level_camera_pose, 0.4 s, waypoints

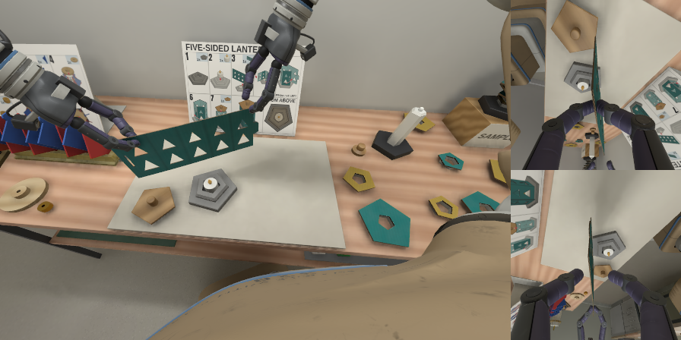R -10 236 356, -43 89 -16, 33 -1 -94, 32, tips 0 -25 146, 0 24 146. L -250 273 271, 45 88 13, -31 1 95, 0, tips 0 6 144, 0 -5 145. Base. Head -20 54. Camera 482, 0 81 58, 100 0 0
R497559339457589484533499406032t500500500i500500500 L438568318545588513469501595000t500500500i500500500 B500500500 E500500

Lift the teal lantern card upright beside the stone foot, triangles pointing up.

R498559339457589484533500406032i500500501 L438568317545588513469501595000t500475482i500540469 B502500506
